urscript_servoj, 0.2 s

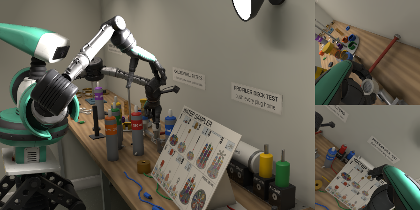R joints 33 110 19 124 110 -86 38, 354 -297 386, 0 0 -100, 100 0 0, 96, tips 15 -12 123, 21 106 124, 4 106 125, -13 107 122, -28 104 102. L joints 109 15 -108 78 81 -100 131, 556 82 112, -4 -8 -100, -32 -94 9, 31, tips 16 -23 124, 24 -69 125, 6 -70 125, -10 -40 61, -21 -40 55. Torso joints 251. Base. Camera -139 -1523 623, 39 89 -23, 91 -41 -4
servoj([0.5766, 1.9152, 0.3340, 2.1621, 1.9278, -1.4925, 0.6662]) # right
rq_move(0) # right
set_thumb([0.015, -0.012, 0.123]) # right
set_index([0.021, 0.106, 0.124]) # right
set_middle([0.004, 0.106, 0.125]) # right
set_ring([-0.013, 0.107, 0.122]) # right
set_little([-0.028, 0.104, 0.102]) # right
servoj([1.9038, 0.2624, -1.8804, 1.3653, 1.4187, -1.7499, 2.2889]) # left
rq_move(172) # left
set_thumb([0.016, -0.023, 0.124]) # left
set_index([0.024, -0.069, 0.125]) # left
set_middle([0.006, -0.070, 0.125]) # left
set_ring([-0.010, -0.040, 0.061]) # left
set_little([-0.021, -0.040, 0.055]) # left
set_torso([0.251])
set_base([0.000, 0.000, 0.0000])

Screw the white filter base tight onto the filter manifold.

servoj([0.5762, 1.9162, 0.3343, 2.1629, 1.9277, -1.4920, 0.6671]) # right
servoj([1.9490, 0.4084, -1.9044, 1.5934, 1.2800, -1.5305, 1.9244]) # left
rq_move(212) # left
set_thumb([0.017, -0.043, 0.119]) # left
set_index([0.023, -0.059, 0.123]) # left
set_middle([0.006, -0.059, 0.122]) # left
set_ring([-0.010, -0.041, 0.058]) # left
set_little([-0.021, -0.041, 0.054]) # left
